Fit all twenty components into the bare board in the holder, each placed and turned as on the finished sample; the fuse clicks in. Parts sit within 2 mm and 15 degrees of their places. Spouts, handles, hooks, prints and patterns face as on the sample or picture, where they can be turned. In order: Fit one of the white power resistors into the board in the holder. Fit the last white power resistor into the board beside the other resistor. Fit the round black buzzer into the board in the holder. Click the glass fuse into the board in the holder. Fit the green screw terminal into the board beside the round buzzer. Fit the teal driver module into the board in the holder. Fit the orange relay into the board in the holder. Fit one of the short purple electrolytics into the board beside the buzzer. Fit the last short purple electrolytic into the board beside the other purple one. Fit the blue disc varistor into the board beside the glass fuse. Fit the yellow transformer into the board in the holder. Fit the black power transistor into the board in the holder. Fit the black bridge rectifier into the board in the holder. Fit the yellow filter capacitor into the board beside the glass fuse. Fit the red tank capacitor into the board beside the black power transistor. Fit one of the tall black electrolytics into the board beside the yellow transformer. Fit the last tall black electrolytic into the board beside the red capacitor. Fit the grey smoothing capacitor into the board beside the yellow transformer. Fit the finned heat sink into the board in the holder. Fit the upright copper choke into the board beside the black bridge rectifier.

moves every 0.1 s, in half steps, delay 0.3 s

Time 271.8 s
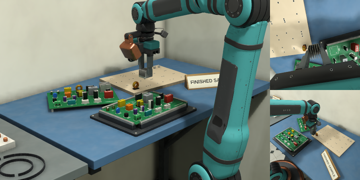C519 R505629664500600501568500427035

R509504459
hold
hold
hold
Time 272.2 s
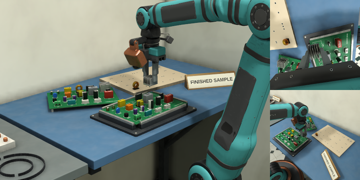C519 R508631647500600500570500429035

hold
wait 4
R501510499
R501524499
R501534499
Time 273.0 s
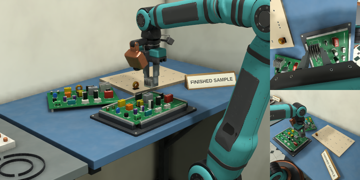C519 R509631646500600500571500429035

R501534499
R501530499
R501524499
R501520499
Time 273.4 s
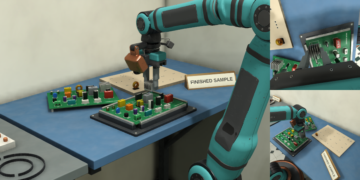C519 R509636646501600500571500429035

R501516499
R501510499
R501506499
R501504499
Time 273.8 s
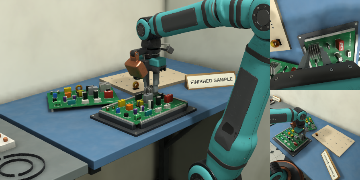C519 R509640646501600500571500429035

hold
hold
R501500499500500500510
R501500499500500500507
hold
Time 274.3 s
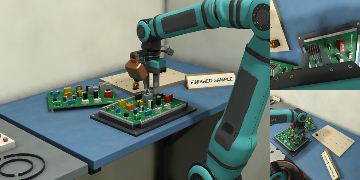C519 R509641646500600500571500429035

hold
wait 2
R501472499
R501450501
R496448513
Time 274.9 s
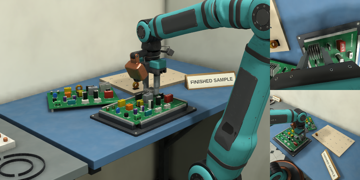C519 R509641646500600500571500429042

R489466528500502500481
R476482555500506500500
R466488576500510500500
R460496595500512500500
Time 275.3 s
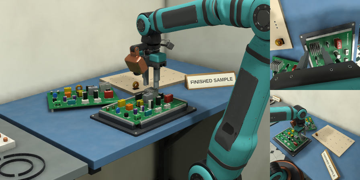C519 R508634648500600500570500429038

R456504605500512500500
R456516606500510500500
R460526598502510501500
R468530578502508501500
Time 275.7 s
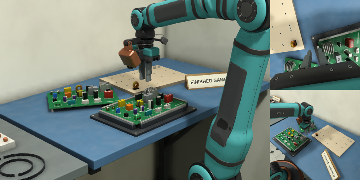C519 R501633663500600500566500425023

R478528555502506501500
R486518530
hold
hold
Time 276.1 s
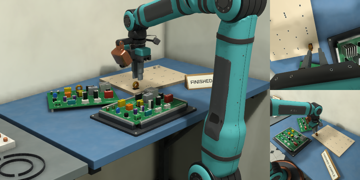C519 R495638678500600500562500421023

hold
hold
R501506498
R501514498500502500500
R501520498
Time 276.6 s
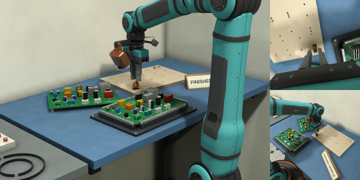C519 R494639679500600500561500421023

R500520500
R501516498
R501512498
R501508498
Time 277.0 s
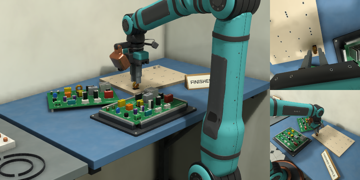C519 R494643679500600500561500421023

hold
R500502497
hold
R501500498500500500487
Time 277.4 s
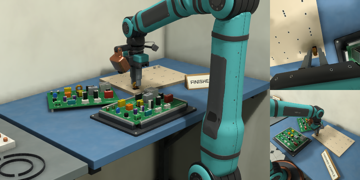C519 R494645679500600500561500421023

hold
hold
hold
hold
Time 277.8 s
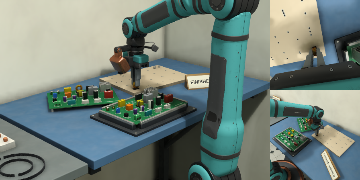C519 R494645679500600500561500421012

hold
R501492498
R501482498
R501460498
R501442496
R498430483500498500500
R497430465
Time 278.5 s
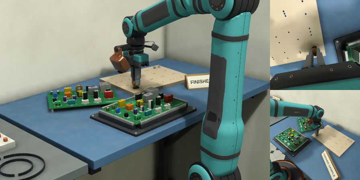C519 R494642679500600500561500421013

R494444435500494500500
R494462407500494500500
R492480384500492500500
R491490374500490500500
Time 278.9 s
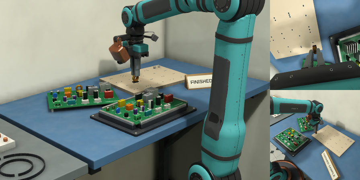C519 R494631674500600500562500421012

R490498367500490500500
R489500367500490500500
R490502372499490502500
R493504383499490501500
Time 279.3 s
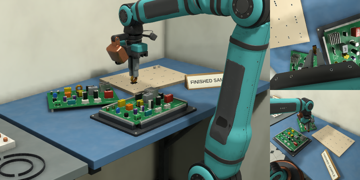C519 R492629654500600500566500425012

R494506407
R496506432499496501500
R497504460
hold
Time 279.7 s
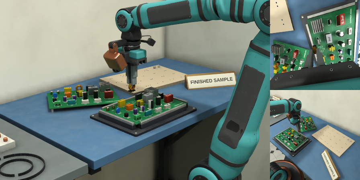C519 R490630634500600501570501429012

hold
hold
hold
R500510497
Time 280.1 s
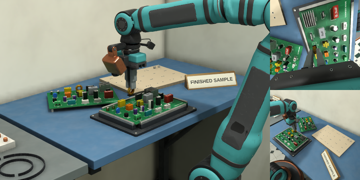C519 R490631629500600500571500429012

R500520497
R500526497
R500526497
R501524499
R501520499
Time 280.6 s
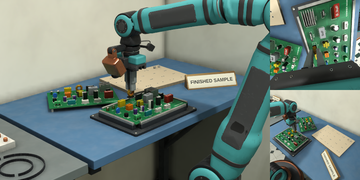C519 R490633629500600500571500429012

R501514499
R501510499
R501508499
R501506499
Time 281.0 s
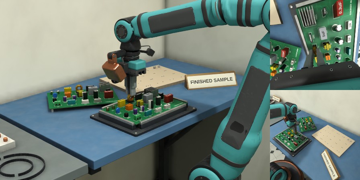C519 R490637629500600500571500429012

hold
hold
R503504500
R504500501
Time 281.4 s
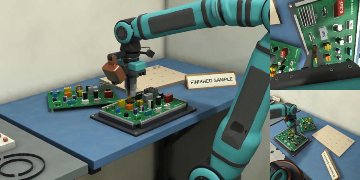C519 R490638629500600500571500429012

hold
R501500501
hold
R499500499
R497500497
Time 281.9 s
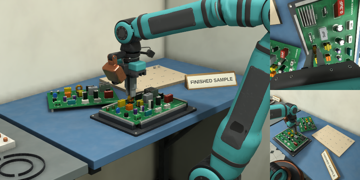C519 R490638629499600500571500429012

hold
R499502496
R501502496
hold
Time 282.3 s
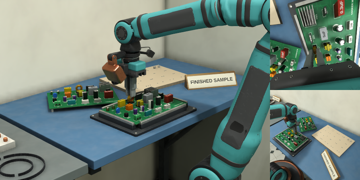C519 R490638629500600500571500429012

R503502494
R504502496
hold
R504502499
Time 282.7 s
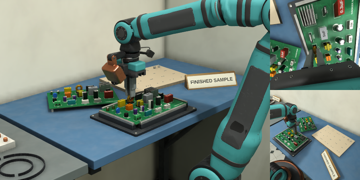C519 R489638629500600500571501429012

hold
R504502501
hold
R501504501
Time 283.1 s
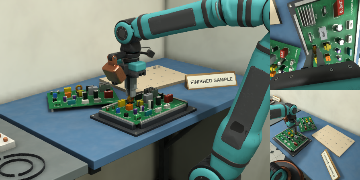C519 R490638628499600500571501429012

R500504500
hold
R499506499
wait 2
R501502499
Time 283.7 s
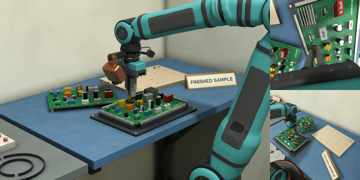C519 R490638629500600500571500429012

R501498499
R501490499
R501484499
R501480499
R503482500
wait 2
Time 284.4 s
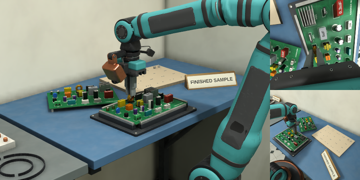C519 R490636629500600500571500429012

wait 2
R501504499
R500508500
R500512500
R500512500
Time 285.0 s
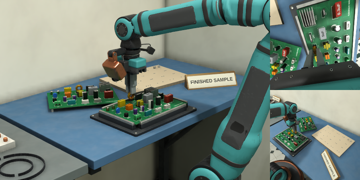C519 R490635629500600500571500429012

R501510499
R501508499
hold
hold
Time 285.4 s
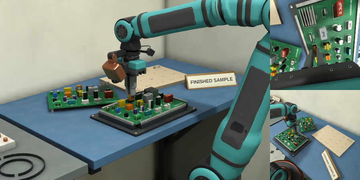C519 R490637629500600500571500429012

R503500500500500500508
hold
R501500499
hold
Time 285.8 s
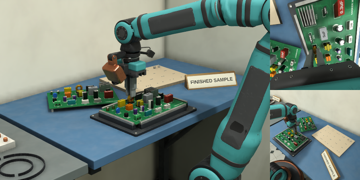C519 R490638629500600500571500429013

hold
hold
R501474499
R503448497500500500540
R507422496500500500540
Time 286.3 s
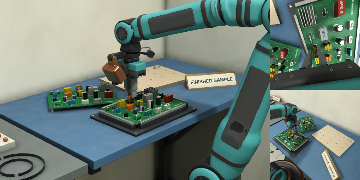C519 R490638629500600500571500429020

R511412491500500500540
R520414483500500500522
R527420476
R530434476
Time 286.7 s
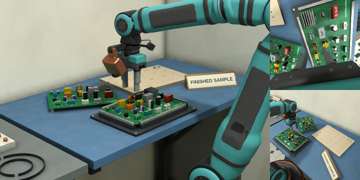C519 R491628628500600500571500429066

R527452479
R516472487
hold
R503496497
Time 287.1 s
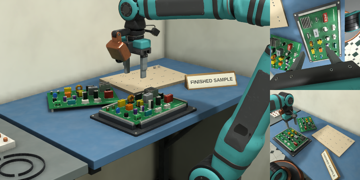C519 R494617625500600500571500429070

hold
hold
hold
hold
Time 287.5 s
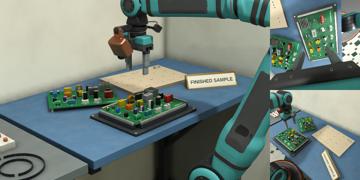C519 R496614624500600500571500429070

hold
hold
hold
hold
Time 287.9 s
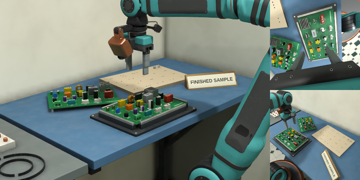C519 R496614624500600500571500429070

hold
hold
hold
hold
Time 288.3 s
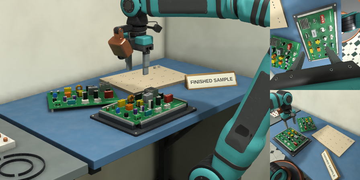C519 R496614624500600500571500429070

done
